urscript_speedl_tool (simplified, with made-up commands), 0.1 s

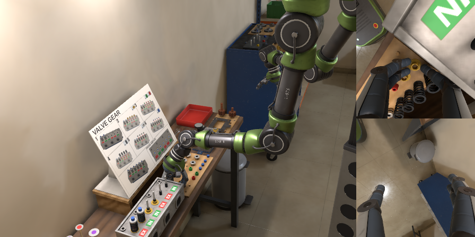R 439 908 1800, -12 96 26, -67 -27 69, 126, tips 0 -75 146, 12 74 147, -12 74 147. L -88 997 1173, -2 100 -1, -99 -3 -15, 19, tips 0 18 145, 12 -17 146, -12 -18 146. Base. Camera 1867, -4 50 87, 100 8 0

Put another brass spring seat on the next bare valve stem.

right: speedl(in_tool([0.000, 0.000, 0.000, 0.00, 0.00, 0.00]), a=5)
right: rq_move(0)
right: set_thumb([0.000, 0.000, 0.000])
right: set_index([0.000, 0.000, 0.000])
right: set_middle([0.000, 0.000, 0.000])
left: speedl(in_tool([0.000, -0.001, 0.006, 0.00, 0.00, 0.00]), a=5)
left: rq_move(217)
left: set_thumb([0.000, 0.000, 0.000])
left: set_index([0.000, 0.000, 0.000])
left: set_middle([0.000, 0.000, 0.000])
set_base([0.000, 0.000, 0.00])
